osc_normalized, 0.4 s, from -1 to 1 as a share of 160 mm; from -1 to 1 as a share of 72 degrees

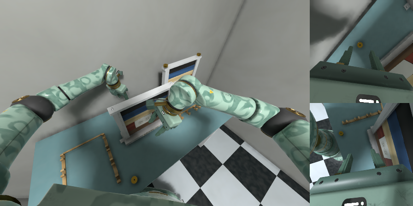R 359 35 235, -13 43 -89, 82 55 15, 54. L 603 276 147, 21 -8 -98, -34 -94 0, 50. Base. Camera 141 9 625, 67 8 -74, 12 -99 0

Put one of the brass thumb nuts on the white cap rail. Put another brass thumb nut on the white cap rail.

[-0.439, 0.204, -0.315, -0.093, -0.044, 0.192, 0.02, -0.007, 0.004, -0.408, 0.000, 0.000, 0.000, 0.08, 0.000, 0.000, 0.000]
